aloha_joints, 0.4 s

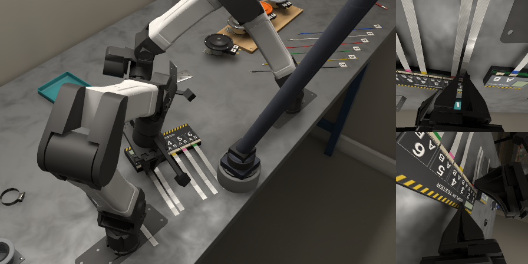R joints 47 34 98 34 37 15, 219 80 29, -49 64 -59, -38 45 81, 0. L joints 63 -22 145 45 105 47, 151 145 18, 31 -6 -95, 24 97 2, 10. Camera -344 552 795, 46 -53 -71, -73 -68 4
[1.102, -0.382, 2.532, 0.790, 1.825, 0.828, 0.14, 0.820, 0.598, 1.714, 0.601, 0.649, 0.259, 0.00]

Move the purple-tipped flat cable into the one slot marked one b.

[1.093, -0.378, 2.532, 0.772, 1.837, 0.826, 0.09, 0.820, 0.598, 1.715, 0.600, 0.650, 0.259, 0.00]
